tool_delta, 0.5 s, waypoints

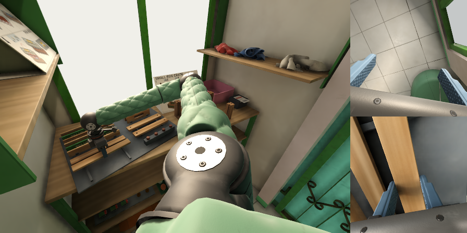R -382 607 539, 0 100 0, 66 0 -75, 39. L -525 606 -407, -11 98 -14, 7 15 99, 110. Base. Head -72 34. Camera 657, 0 56 83, 100 -1 0

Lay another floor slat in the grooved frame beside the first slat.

R545505388500500501461 L500500500
